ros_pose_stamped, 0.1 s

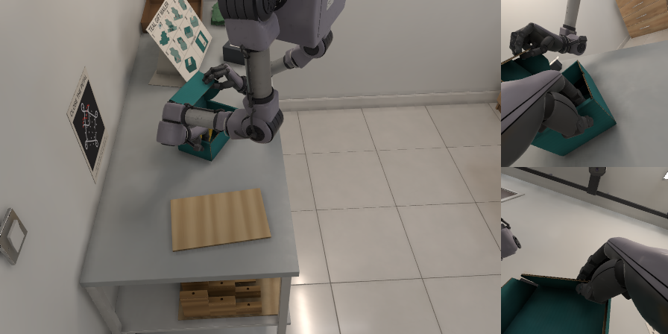R 354 -64 208, 64 77 -3, 6 -1 100, 0, tips 14 38 124, 21 52 123, 5 54 125, -12 43 55, -28 40 50. L 290 98 62, 0 -21 -98, 0 98 -21, 3, tips 15 -37 124, 21 -55 126, 5 -55 125, -12 -43 55, -28 -40 50. Base. Camera -367 1013 1110, 32 -62 -72, -90 -44 -2
right_pose: {position: {x: 0.3537, y: -0.0637, z: 0.2084}, orientation: {x: 0.261, y: 0.668, z: 0.660, w: 0.222}}
right_gripper: {position: 0.0000}
right_thumb: {thumb_x: 0.0140, thumb_y: 0.0384, thumb_z: 0.1239}
right_index: {index_x: 0.0209, index_y: 0.0516, index_z: 0.1233}
right_middle: {middle_x: 0.0050, middle_y: 0.0542, middle_z: 0.1250}
right_ring: {ring_x: -0.0118, ring_y: 0.0428, ring_z: 0.0553}
right_little: {little_x: -0.0277, little_y: 0.0401, little_z: 0.0505}
left_pose: {position: {x: 0.2903, y: 0.0982, z: 0.0620}, orientation: {x: 0.002, y: 0.994, z: -0.107, w: 0.001}}
left_gripper: {position: 0.0029}
left_thumb: {thumb_x: 0.0147, thumb_y: -0.0372, thumb_z: 0.1237}
left_index: {index_x: 0.0211, index_y: -0.0549, index_z: 0.1261}
left_middle: {middle_x: 0.0050, middle_y: -0.0553, middle_z: 0.1249}
left_ring: {ring_x: -0.0118, ring_y: -0.0435, ring_z: 0.0555}
left_little: {little_x: -0.0277, little_y: -0.0400, little_z: 0.0505}
base: {forward: 0.0000, left: 0.0000, turn_left: 0.000}

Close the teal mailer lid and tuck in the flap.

right_pose: {position: {x: 0.3533, y: -0.0644, z: 0.2049}, orientation: {x: 0.264, y: 0.672, z: 0.656, w: 0.219}}
right_thumb: {thumb_x: 0.0154, thumb_y: 0.0506, thumb_z: 0.1196}
right_index: {index_x: 0.0210, index_y: 0.0485, index_z: 0.1220}
right_middle: {middle_x: 0.0050, middle_y: 0.0434, middle_z: 0.1198}
right_ring: {ring_x: -0.0117, ring_y: 0.0429, ring_z: 0.0553}
right_little: {little_x: -0.0275, little_y: 0.0401, little_z: 0.0504}
left_pose: {position: {x: 0.2890, y: 0.0981, z: 0.0530}, orientation: {x: 0.002, y: 0.994, z: -0.105, w: -0.001}}
left_gripper: {position: 0.0000}
left_thumb: {thumb_x: 0.0213, thumb_y: -0.0755, thumb_z: 0.1029}
left_index: {index_x: 0.0190, index_y: -0.0312, index_z: 0.1149}
left_middle: {middle_x: 0.0050, middle_y: -0.0366, middle_z: 0.1142}
left_ring: {ring_x: -0.0116, ring_y: -0.0436, ring_z: 0.0555}
left_little: {little_x: -0.0273, little_y: -0.0393, little_z: 0.0509}
base: {forward: -0.0001, left: -0.0001, turn_left: 0.000}
